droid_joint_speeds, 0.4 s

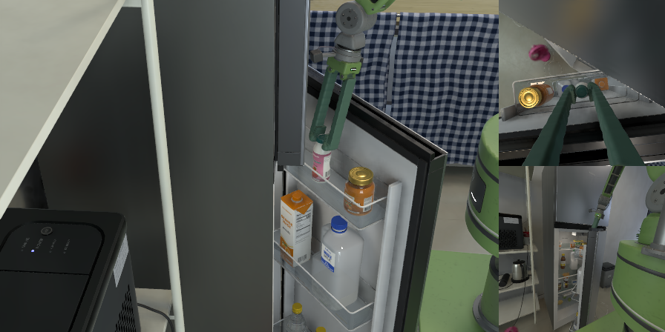R joints 10 23 120 21 30 -69, 587 -27 482, 18 16 -97, 66 -75 0, 30. Torso joints 96. Camera 541 1515 1484, 12 -81 -58, -99 -14 -1

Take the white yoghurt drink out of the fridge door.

[-0.04, -0.11, -0.04, -0.08, 0.18, 0.10, 0.86, 0.000]
